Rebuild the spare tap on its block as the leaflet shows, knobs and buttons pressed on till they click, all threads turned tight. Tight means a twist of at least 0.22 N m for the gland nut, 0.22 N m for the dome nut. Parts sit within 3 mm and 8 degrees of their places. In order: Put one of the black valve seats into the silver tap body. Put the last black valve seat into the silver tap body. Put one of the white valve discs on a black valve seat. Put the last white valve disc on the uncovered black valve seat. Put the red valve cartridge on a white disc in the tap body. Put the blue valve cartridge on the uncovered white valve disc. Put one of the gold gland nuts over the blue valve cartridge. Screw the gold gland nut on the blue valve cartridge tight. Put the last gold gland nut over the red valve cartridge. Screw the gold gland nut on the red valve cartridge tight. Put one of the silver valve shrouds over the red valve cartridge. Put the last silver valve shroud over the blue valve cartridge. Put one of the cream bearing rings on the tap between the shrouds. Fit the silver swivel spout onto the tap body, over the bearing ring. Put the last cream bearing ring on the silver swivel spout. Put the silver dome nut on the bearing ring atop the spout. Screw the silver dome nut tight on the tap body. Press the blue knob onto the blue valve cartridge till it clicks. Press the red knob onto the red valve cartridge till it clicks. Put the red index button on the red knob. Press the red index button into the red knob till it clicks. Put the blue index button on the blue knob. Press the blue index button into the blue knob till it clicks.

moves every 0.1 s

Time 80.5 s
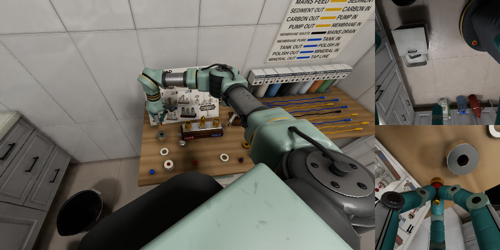C550 R467637372500600501417500444003t500489646i508504647m492504646e535568352 L378580249500600500585500552142t500582647i571459647m429459647e366542182 E468550

R565467493
R564468493i489493493
R562471493
R557476494
R551481494
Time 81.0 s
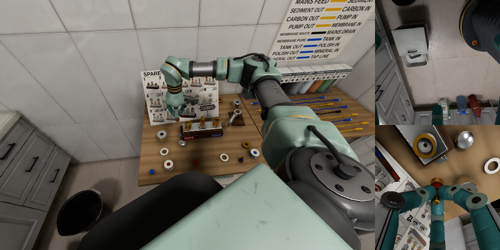C550 R491625370500600501417500444003t500489646i508504647m492504646e560560353 L378580249500600500585500552142t500582647i571459647m429459647e366542182 E468550

R540489495t500506497i493495496m507496497
R530496496
R519500497m507496496
hold
hold
